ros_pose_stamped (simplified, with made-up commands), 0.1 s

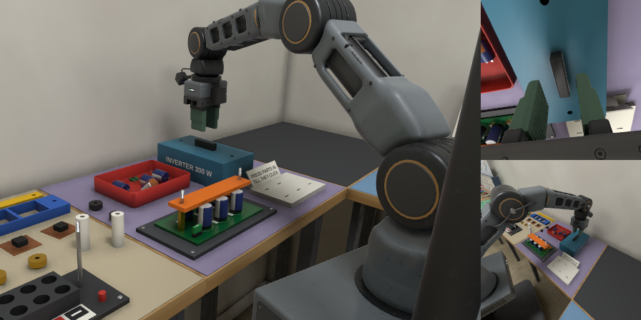R 646 -10 126, 1 -1 -100, 28 -96 1, 32. Base. Camera -208 537 378, 75 -58 -32, -59 -80 7
pose: {position: {x: 0.6462, y: -0.0096, z: 0.1261}, orientation: {x: 0.990, y: 0.144, z: 0.003, w: 0.004}}
gripper: {position: 0.0319}
base: {forward: 0.0000, left: 0.0000, turn_left: 0.000}

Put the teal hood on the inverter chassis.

pose: {position: {x: 0.6458, y: -0.0087, z: 0.1190}, orientation: {x: 0.990, y: 0.143, z: 0.003, w: 0.004}}
